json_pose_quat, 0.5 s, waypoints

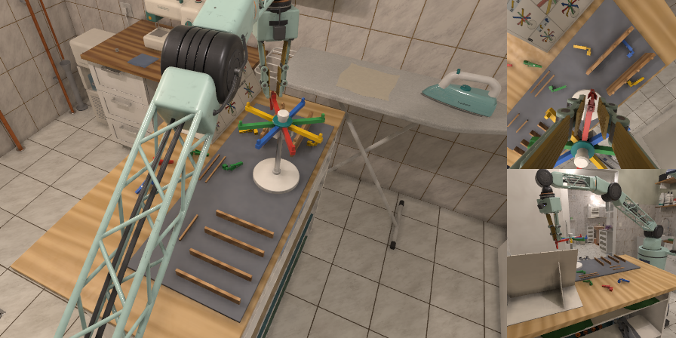R 1017 -95 1114, -14 -8 -99, 44 -90 1, 28. Base. Camera 70 -247 1726, 68 15 -72, 24 -97 3
{"arm": {"position": [1.017, -0.095, 1.114], "rotation": [0.025, 0.972, 0.222, -0.078], "gripper": 0.028}, "base": [0.000, 0.000, 0.000]}

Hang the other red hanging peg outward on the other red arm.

{"arm": {"position": [1.018, -0.086, 1.136], "gripper": 0.043}, "base": [0.000, -0.001, 0.000]}
